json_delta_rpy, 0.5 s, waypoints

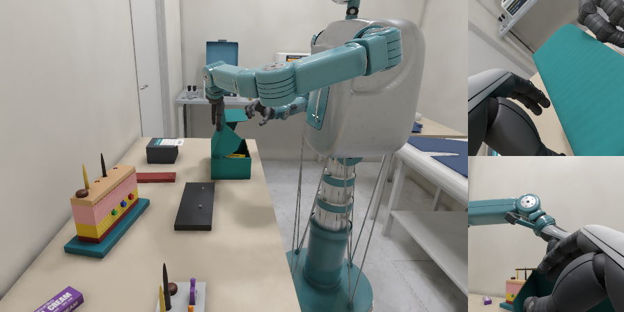R 333 -41 1002, 27 90 -35, 75 3 66, 34, tips 15 22 124, 21 71 125, 4 72 125. L 481 -17 985, 0 0 -100, -11 99 0, 70, tips 15 -4 125, 21 -90 125, 5 -89 125. Base. Camera 451 1059 1293, -3 -93 -37, -100 2 3

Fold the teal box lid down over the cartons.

{"right": {"position": {"x": 37.7, "y": 18.3, "z": 16.4}, "rotation": {"roll": -1.6, "pitch": 1.0, "yaw": -1.4}, "thumb": {"thumb_x": 0.2, "thumb_y": 0.6, "thumb_z": 0.0}, "index": {"index_x": 0.3, "index_y": 0.1, "index_z": -0.1}, "middle": {"middle_x": 0.2, "middle_y": 0.3, "middle_z": -0.2}}, "left": {"position": {"x": -2.1, "y": -0.3, "z": -2.6}, "rotation": {"roll": 0.0, "pitch": 0.0, "yaw": 0.9}, "thumb": {"thumb_x": -0.2, "thumb_y": 0.1, "thumb_z": -0.1}, "index": {"index_x": -0.1, "index_y": 0.2, "index_z": 0.0}, "middle": {"middle_x": 0.0, "middle_y": -0.2, "middle_z": 0.0}}}
